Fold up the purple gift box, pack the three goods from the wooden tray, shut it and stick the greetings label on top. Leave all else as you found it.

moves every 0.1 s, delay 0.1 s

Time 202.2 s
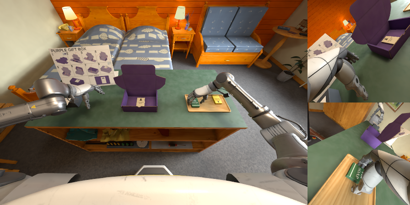C554 R575652362500600500400500500065t512510634i525592635m507592636r489593631e626602277 L409625347502600504465505406104t509510633i525387635m506388635r489387631e344559246 E500552

hold
Rt501503500i500496500m500496500r500497500
Rt501506500i500493500m500493500r500493500
Rt502509500i500490500m500490500r500490500
Rt502511500i500490500m500489500r500489500
Rt500499500i500495500m500498500r500495500
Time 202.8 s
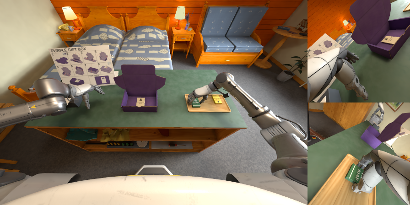C554 R575652362500600500400500500053t513516634i525585635m507585636r489586631e626602277 L409625347502600504465505406104t509510633i525387635m506388635r489387631e344559246 E500552

Rt500506499i500499500m500500499r500499500
Rt501514498i500497499m500499498r500499499
Rt502520497i499494499m500496499
Rt501518498i499492499m500495499
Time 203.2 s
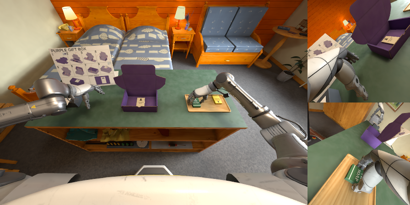C554 R575652362500600500400500500051t513516634i525583636m507584635r489583632e626602277 L409625347502600504465505406104t509510633i525387635m506388635r489387631e344559246 E500552

Rt501518498i499490499m500492499
R500492499t501517498
R500479499t501518497
R500464499t501518497m500494499
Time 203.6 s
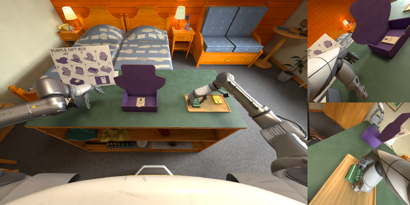C554 R575651362500600500400500500050t513517634i524583636m507583635r489584631e626601277 L409625347502600504465505406104t509510633i525387635m506388635r489387631e344559246 E500552

R500452498t501518497
R494451498t501518497
R485458496t501518497r500498500
R471471494t501518497
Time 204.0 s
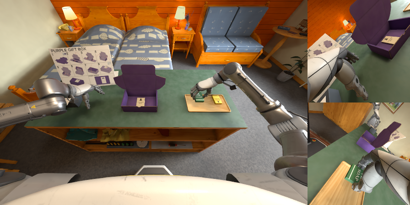C554 R574634361500600500400500500050t513517634i524583636m507583636r489584631e629594279 L409625347502600504465505406104t509510633i525387635m506388635r489387631e344559246 E500552

R458484492t501518497
R448493491t501518497
R443498489t501518497
R442498489t501518497
